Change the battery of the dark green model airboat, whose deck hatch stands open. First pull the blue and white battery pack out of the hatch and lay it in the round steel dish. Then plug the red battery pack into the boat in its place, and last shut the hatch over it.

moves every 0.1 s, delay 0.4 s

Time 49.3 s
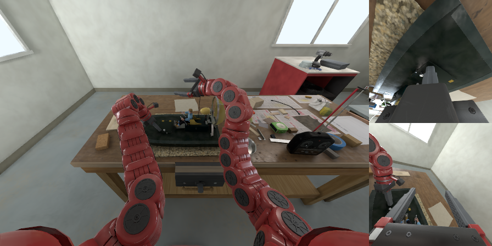C541 R495568401431528566553458573079e546587324 L462639392534591522430510571000e453581330

L501493499499500500510e503489504
Re502499501 L500481498499500500526e504479503
L499466497
L496455496500500500540
L493449495500500500540
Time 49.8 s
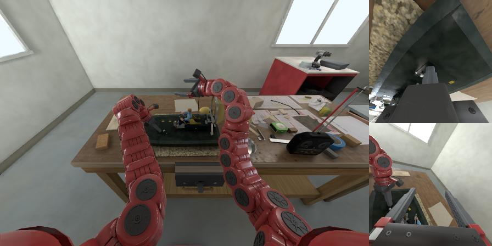C541 R495569402431528566553458573079e546587324 L462640392534592521430509571000e454581330

L492448494500500500540
L492456494500500500535
L494466496
L497480497
L499490498
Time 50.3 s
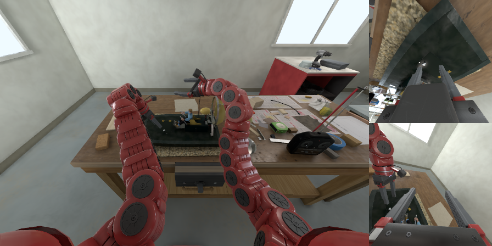C541 R495569401431528566553458573079e546587324 L460623391534592521430510570059e453569330

hold
hold
hold
hold
hold
